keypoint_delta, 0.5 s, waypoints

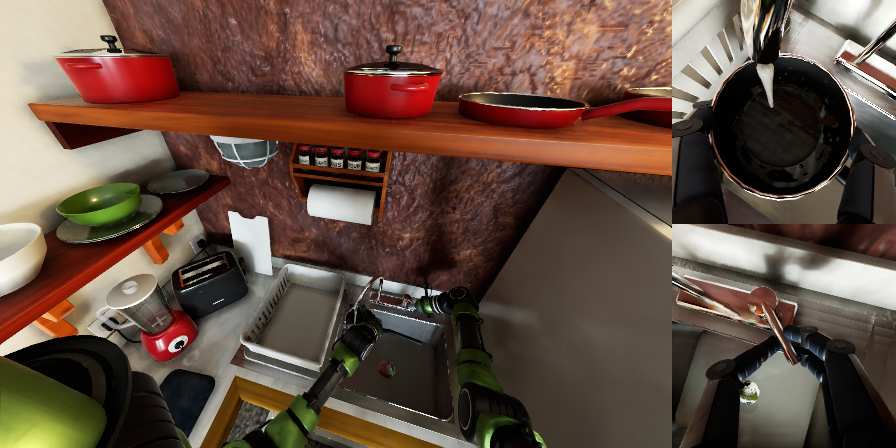R 338 840 548, -5 86 51, 100 1 9, 1, tips 0 -11 144, 12 8 146, -12 7 146. L 98 843 472, -14 77 62, 97 0 23, 118, tips 0 70 146, 12 -67 147, -12 -64 148. Camera 1069, 0 60 80, 100 0 0

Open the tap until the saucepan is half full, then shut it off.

R504495503508500502499500501t500527484i500477487m500480489 L500499500487500496515500502t500471505i500534505m500524503
